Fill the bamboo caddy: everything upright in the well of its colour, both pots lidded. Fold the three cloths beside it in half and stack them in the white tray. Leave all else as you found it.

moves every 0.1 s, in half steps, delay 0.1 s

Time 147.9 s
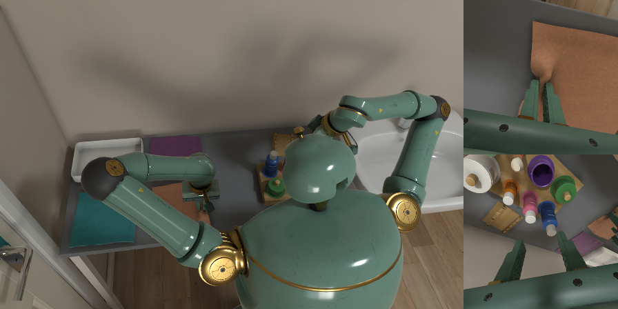C552 R565697413466591523444500417048e651664422 L490748386500600500401500486009e443653347

L490466498501500496500
L486466497500500494500
L484468498499500491500
L480470496500500489500
L478472496502500490500
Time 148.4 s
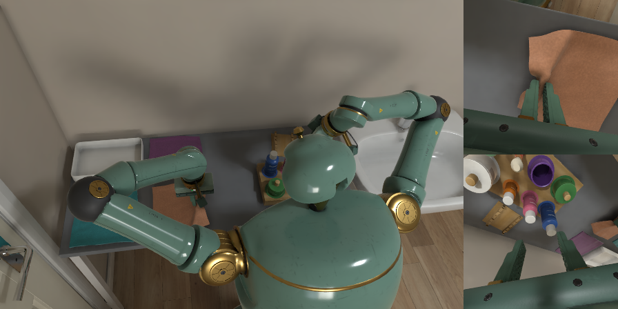C552 R565697413466591523444500417048e651664422 L486739385507600501401507486008e438655336

L476474495502500490500
L474478496501500487500
L471482497501500486500
L472484495501500486500
L474488494500500489500
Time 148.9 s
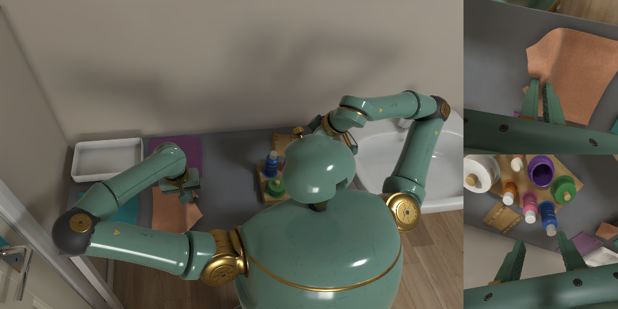C552 R565697413466591523444500417048e651665423 L479733384520598503403520487008e432664323

L482492497500500494500
L490496498501498496500
hold
L501498498
hold
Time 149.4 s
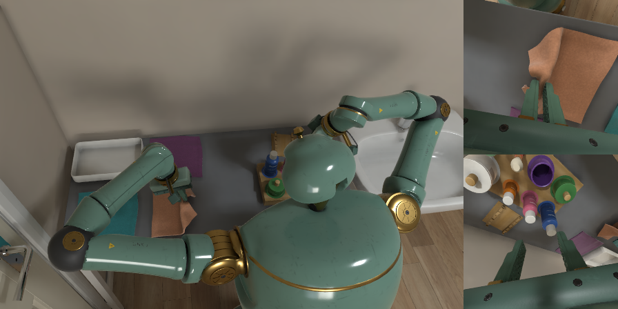C552 R565697413466591523444500417048e651665422 L476732384525597504404525487008e430671317

hold
hold
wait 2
L498500499
L492502499500500494500
L484504496501500487500
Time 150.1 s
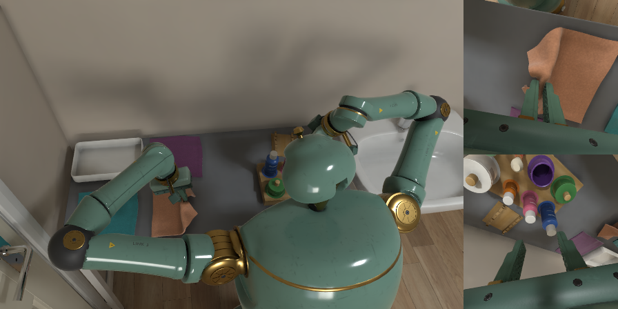C552 R565697413466591523444500417048e651664423 L476731384525597504404525486008e430671317

L474508494502500479500
L468510494505500472500
L464514494504500467500
L464520494504500467500e501628477
L464524494504500467500e510610485
